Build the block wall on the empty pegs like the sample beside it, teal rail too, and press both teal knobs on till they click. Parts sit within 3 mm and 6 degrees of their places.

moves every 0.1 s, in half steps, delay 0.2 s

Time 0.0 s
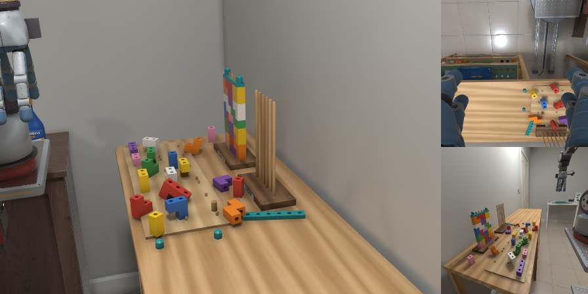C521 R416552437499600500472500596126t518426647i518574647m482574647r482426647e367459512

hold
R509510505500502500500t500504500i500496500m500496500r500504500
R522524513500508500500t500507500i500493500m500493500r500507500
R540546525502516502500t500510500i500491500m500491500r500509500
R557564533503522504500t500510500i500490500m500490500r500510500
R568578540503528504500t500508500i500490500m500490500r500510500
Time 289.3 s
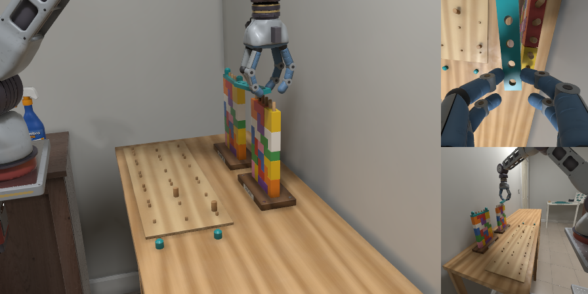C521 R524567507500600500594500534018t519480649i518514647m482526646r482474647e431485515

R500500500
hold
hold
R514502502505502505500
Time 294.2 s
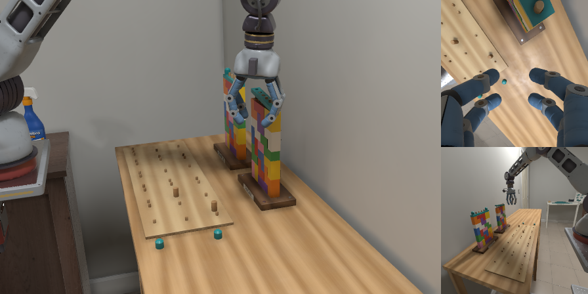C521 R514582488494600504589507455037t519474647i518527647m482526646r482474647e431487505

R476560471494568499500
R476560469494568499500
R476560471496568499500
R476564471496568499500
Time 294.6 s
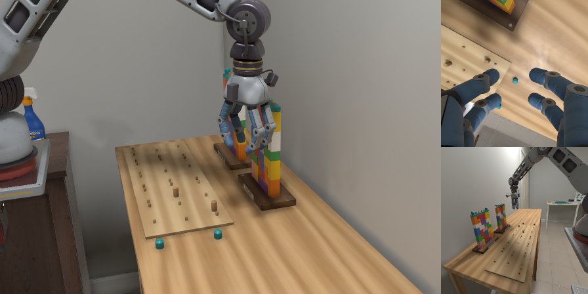C521 R510592483496600503564505423037t519474647i518527647m482526646r482474647e431487502

R476566471496568499500
R476570471496568499500
R474576467498568498500
R473580465498566498500
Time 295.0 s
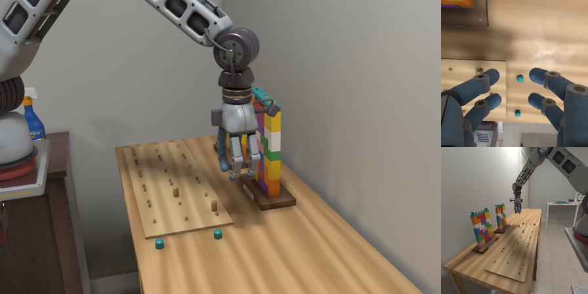C521 R504607476498600501516501401037t519474647i518527647m482526646r482474647e432489499

R476568471498554498500
R481552478498536498500
R491526489498518498500
R497510496
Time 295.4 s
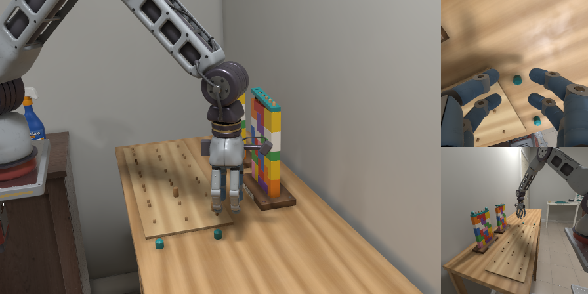C521 R500620471500600501481500402037t519474647i518527647m482526646r482474647e435493494

hold
hold
hold
R498516502t500503500i500497500m500498501r500503500
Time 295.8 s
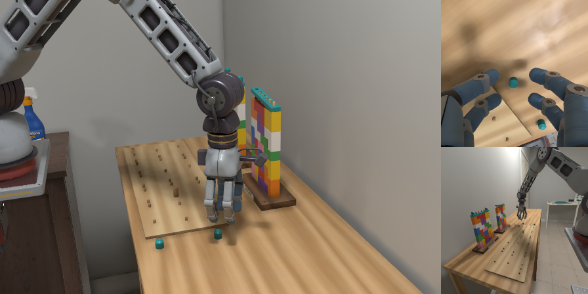C521 R499622470500600500476500403037t519474647i518527647m482526646r482474647e435494494

R494534503t500504499i500496499m500497500r500505499
R494554503t500508498i500490498m500491498r500511497
R496558501t500501500i500499500m500499500r500501500
R500548500t500498501
R500530500m500503501
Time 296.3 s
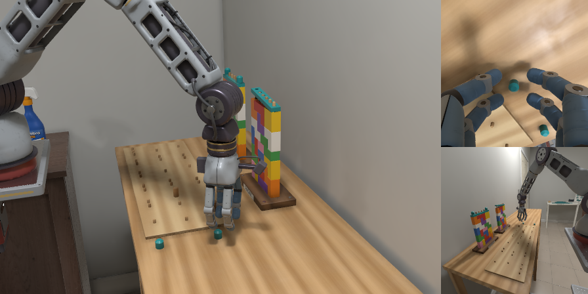C521 R498631470500600500476500403024t519480646i518520646m482521646r482481645e439498492

R500516500t500498500
R500512500r500499500
R500506500
R500506500r500499500
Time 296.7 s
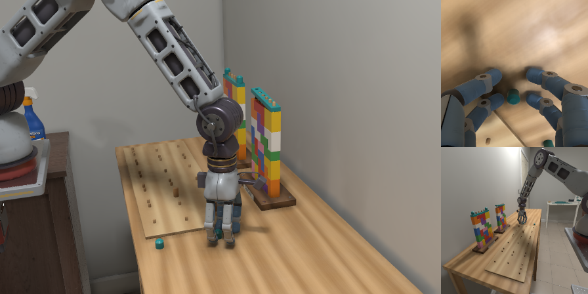C521 R498635470500600500476500403031t519477647i518523646m482523646r482477647e440501492

hold
hold
R502500500
R502496500m500501501r500499501
R502494500
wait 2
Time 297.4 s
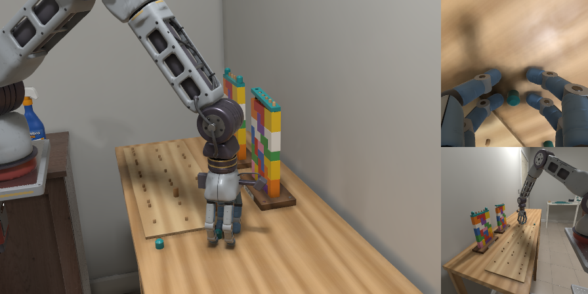C521 R499635470500600500476500403031t519476647i518523646m482524647r482476647e440500492

hold
Rm500497501r500503501
hold
Rm500497500r500503500
Rm500496500r500505500
Rm500495500
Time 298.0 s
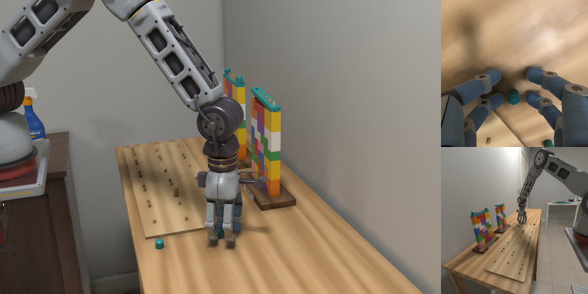C521 R499634470500600500476500403031t519476647i518523646m482522648r482478648e440500492

Rr500505500
Rm500495499r500505499
Rm500495499r500505499
Rm500495499r500505499
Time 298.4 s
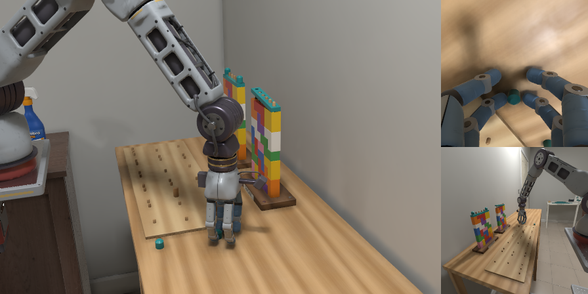C521 R499634470500600500476500403031t519476647i518523646m482517648r482483648e440500492

Rm500495499r500506499
Rm500494498r500506498
Rm500493498r500507498
hold
R500488502
R501466504
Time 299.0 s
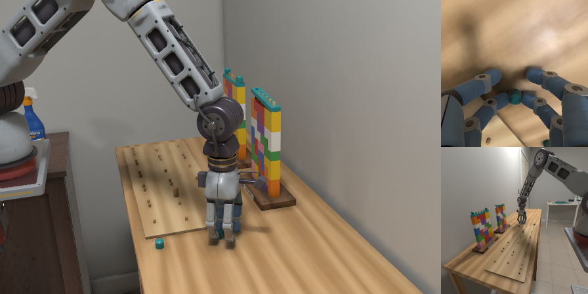C521 R499634470500600500476500403031t519476647i518523646m482515648r482485648e440500492

R506434511500490500500
R515406522500470500500
R522392531500450500500
R523392535500434500500
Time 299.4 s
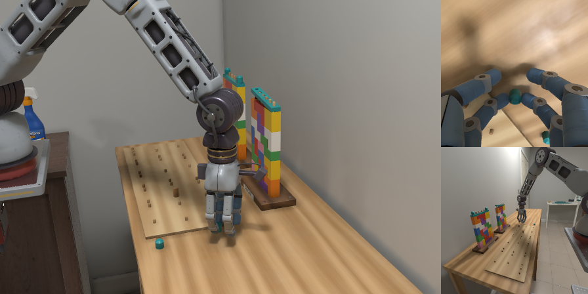C521 R499626472500600500480500402031t519476647i518523646m482515648r482485648e436494495

R523400535500428500500
R523408535500424500500
R523414533500424502500
R521418534498424502500
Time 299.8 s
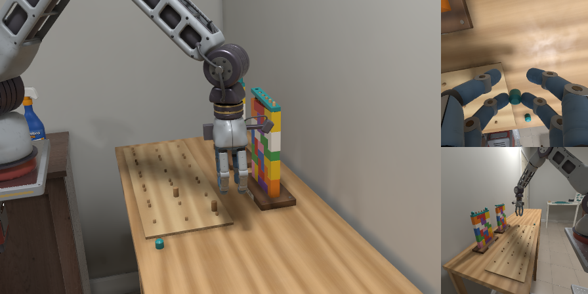C521 R504602479501600500531499405031t519476647i518523646m482515648r482485648e429486501

R523420535498426500500
R523424537500426500500
R528426541500424500500
R530430544500424500500
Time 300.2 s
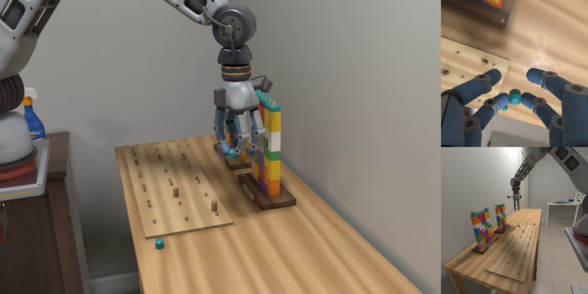C521 R508588485500600499570499429031t519476647i518523646m482515648r482485648e426482506

R535436554498424500500
R540442561498426500500
R548452574498426502500
R556466586500426502500
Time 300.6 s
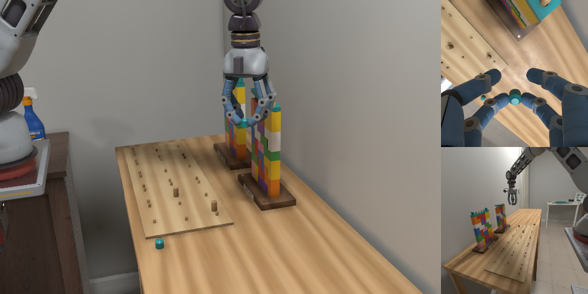C521 R515574495501600498596499473031t519476647i518523646m482515648r482485648e426481511

R555482584500436502500
R543492567500454500500
R528498541500474500500
R513500519500488500500
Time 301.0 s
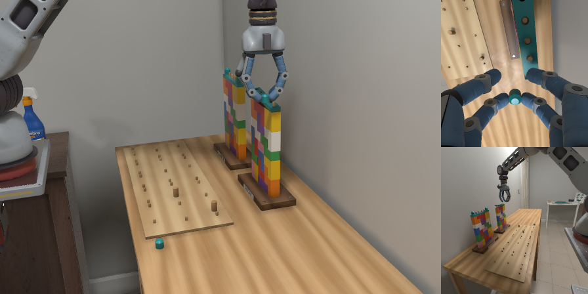C521 R526568512500600498597500523031t519476647i518523646m482515648r482485648e433487518

hold
hold
hold
R500506500
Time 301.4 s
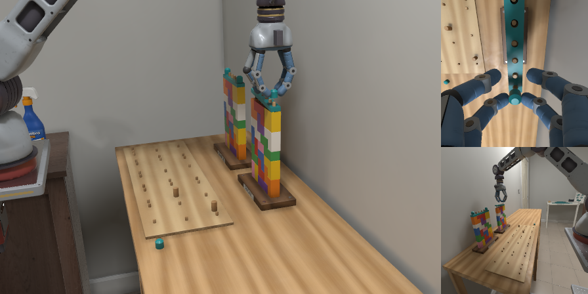C521 R527568515500600498596501528031t519476647i518523646m482515648r482485648e434488519

R500510500
R500512500
R500510500
R500510500
R500510500
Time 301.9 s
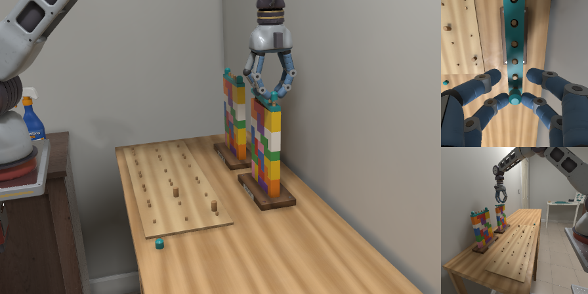C521 R527570515500600498596500528031t519476647i518523646m482515648r482485648e435488519

R500508500
R500508500
R500508500
R500508500
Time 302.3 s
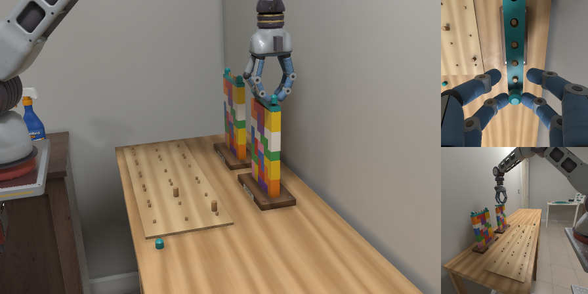C521 R527572515500600498596500528031t519476647i518523646m482515648r482485648e435489519

hold
hold
hold
Rm500503499r500497499
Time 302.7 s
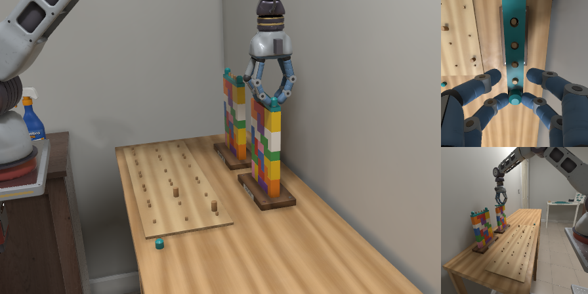C521 R527573515500600498596500528031t519476647i518523646m482515648r482486648e435489519

hold
Rm500503499
Rm500505500r500495500
hold
Rm500504500r500496500
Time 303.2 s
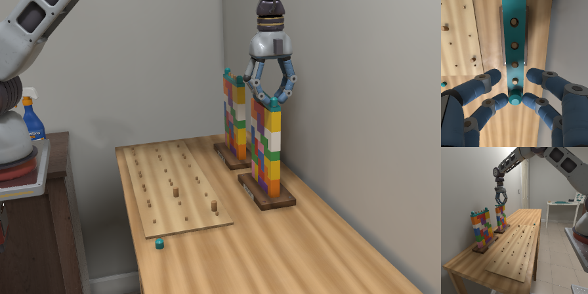C521 R527573515500600498596500528031t519476647i518523646m482518647r482483647e435489519

Rm500502500r500497500
hold
hold
R502488500502500500500t500503500i500497500m500496500r500505500
R502478498504502499500t500505500i500496500m500494500r500506500
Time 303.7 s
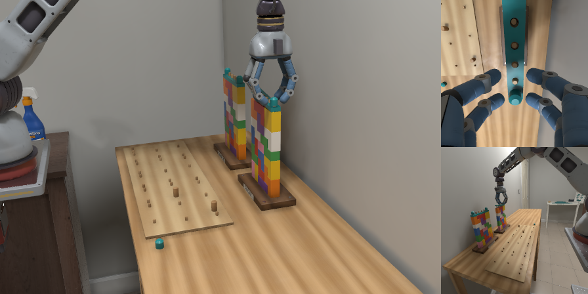C521 R527573515500600498596500528031t519476647i518523646m482523647r482478647e435489519

R502474498504502499500t500505500i500495500r500506500
R500480500t500505500i500495500m500494499r500506499
R500488502t500505500i500495500m500494499r500506499
Rt500505500i500495500m500495500r500506500
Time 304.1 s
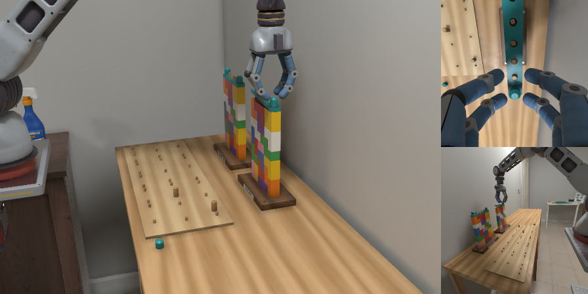C521 R528568515500600500596500527020t519482647i518518646m482517647r482484647e435488518

R500504500t500505500i500495500m500496500r500505500
R500512500t500505500i500495500m500496500r500505500
R500516500t500505500i500495500m500495500r500505500
R500518500t500505500i500495500m500495500r500505500
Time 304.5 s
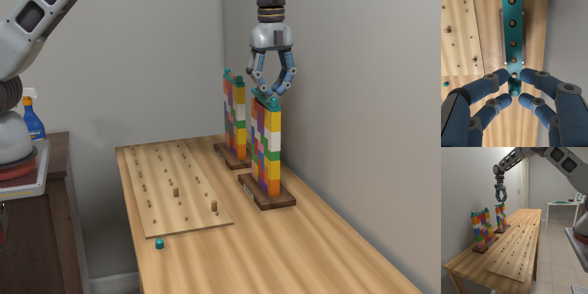C521 R528569515500600500596500527008t519489647i518512646m482511646r482491647e435488518

R500518500t500505500i500495500m500499500r500501500
R500526500t500504500i500495500m500500499
R500532500t500502499i500496498m500494498r500507497
R502534500t500505497i500492496m500490497r500511496
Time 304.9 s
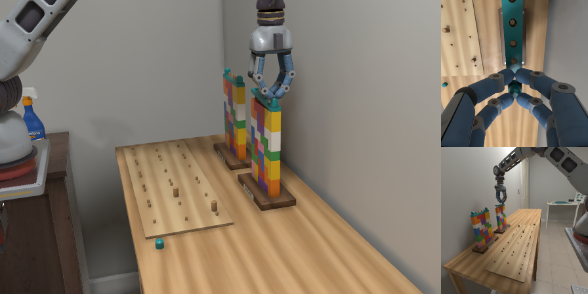C521 R528570515501600499596499527000t519494647i518508647m482510647r482490647e435488518

Rt500502498i500496497m500493498r500508498
Rm500493499
hold
Ri500497499
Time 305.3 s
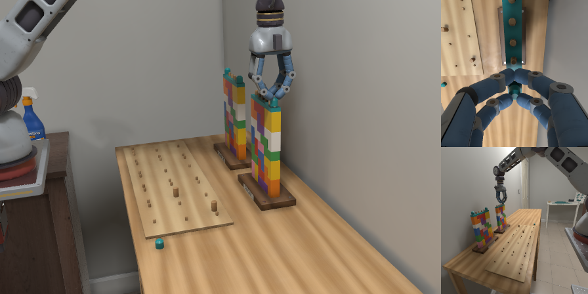C521 R528570515502600498596499527000t519494646i518507646m482510646r482489646e435488519

hold
R500526500
R500514500
R500502500
R500490498
R500486498m500494498
hold
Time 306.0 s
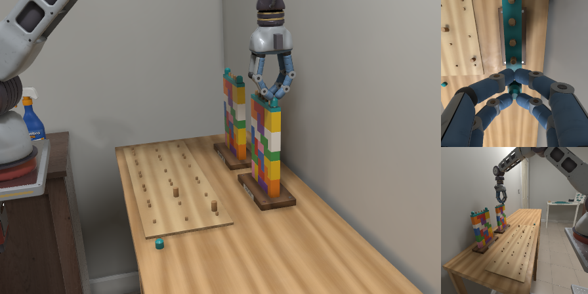C521 R528570515501600499596500527000t519494646i518507646m482509647r482490647e435488518

R500496502
hold
hold
hold
Rt500498500i500501499m500501499r500499499
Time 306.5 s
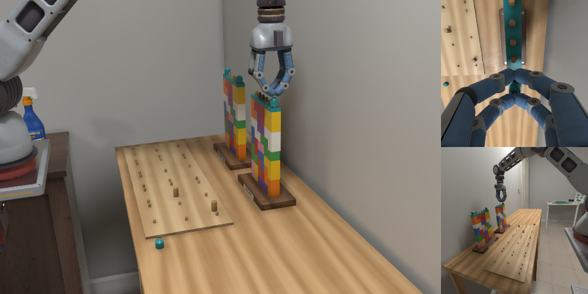C521 R528568515500600500596500527000t519494646i518507646m482507646r482494646e435488518

Rt500489500i500510500m500510500r500490500
Rt500484501i500515501m500515501r500484501
Ri500514501m500514501r500485501
hold
hold
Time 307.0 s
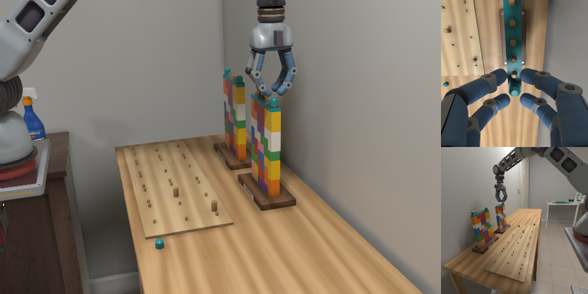C521 R528568515500600500596500527027t519478647i518521646m482521647r482479646e435488518

Rr500499500
R500502500
R500510500
R500520500
R500526500
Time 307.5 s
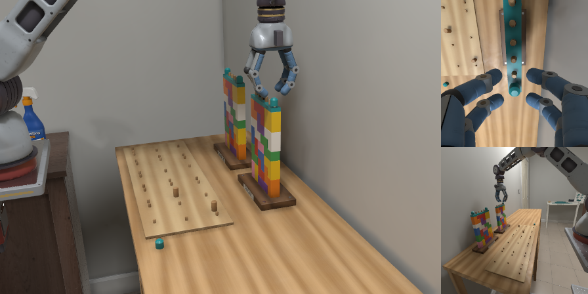C521 R528568515500600500596500527030t519477647i518523646m482523647r482477646e435488518

R500526500
R500518500
hold
hold
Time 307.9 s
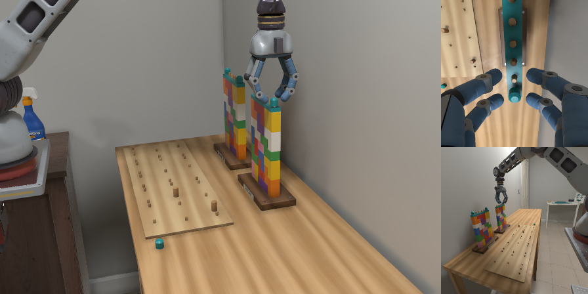C521 R528573515500600500596500527030t519477647i518523646m482523647r482477646e435489518

hold
Rm500498501r500502501
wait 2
Rm500497500r500502500
Rm500497500r500503500
Rm500497500
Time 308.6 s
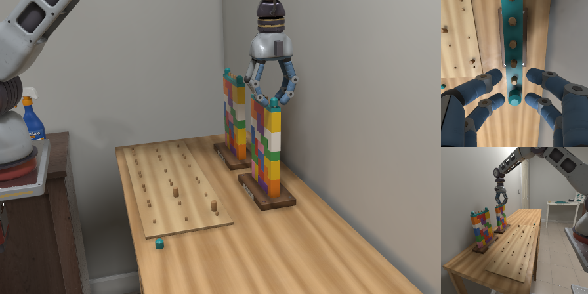C521 R528573515500600500596500527030t519477647i518523646m482521648r482479647e435489518

Rm500497500r500503500
Rm500496500r500503500
Rm500496499r500503500
Rm500496499r500503500
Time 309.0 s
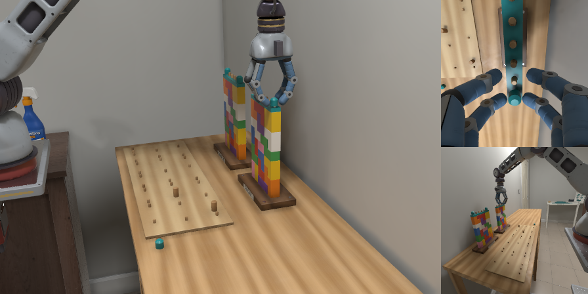C521 R528573515500600500596500527030t519477647i518523646m482517648r482482647e435489518

Rm500496499r500504499
Rm500495499r500504499
Rr500505498
R500498500
R500496500
R500494500
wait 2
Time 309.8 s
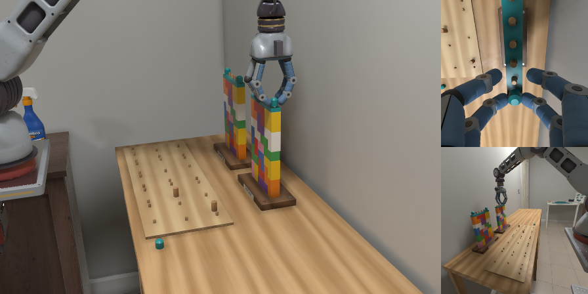C521 R528573515500600500596500527030t519477647i518523646m482515648r482485647e435489518

hold
Rm500502500r500498500
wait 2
Rm500502500r500498500
hold
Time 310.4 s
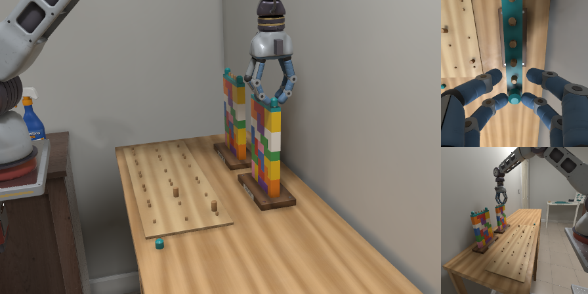C521 R528572515500600500596500527030t519477647i518523646m482518648r482481647e435489518

Rm500502500
Rm500502500r500498500
hold
Rm500502500r500498500
Rr500498499
Rm500502499
Rr500498500
Rm500502499r500498500
R500488498t500498499i500502500m500504499r500496500
R498466498t500496500i500503500m500505500r500496500
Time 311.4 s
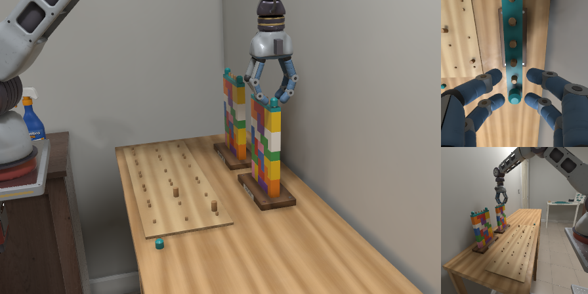C521 R528572515500600500596500527030t519477647i518523646m482522647r482478647e435489518

R482460484
R455476462i500502500r500498500
R434508440500504500500
R427538433500514500500
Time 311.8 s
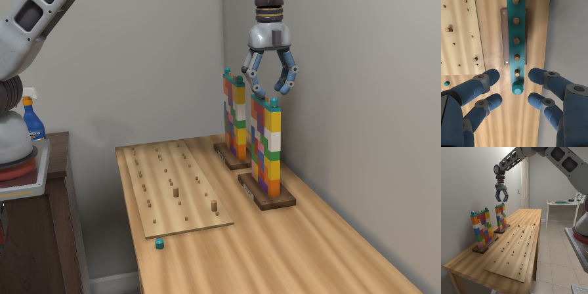C521 R524567511500600500596500527036t519474647i518526646m482526647r482474647e431485517

R431560436500532500500
R434564442500552502500
R441560449500566502500
R447556452500572500500
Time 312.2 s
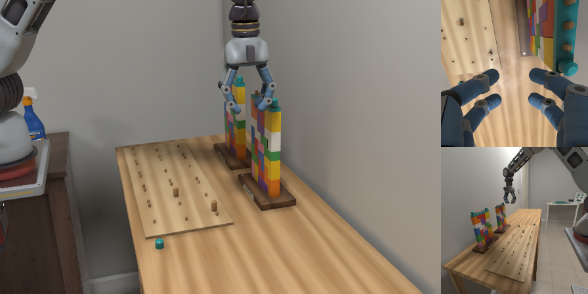C521 R508578497500600500600500501037t519474647i518526646m482526647r482474647e423479512

R452552456500572500500
R454548458500572500500
R455546462500572502500
R457544463500572502500
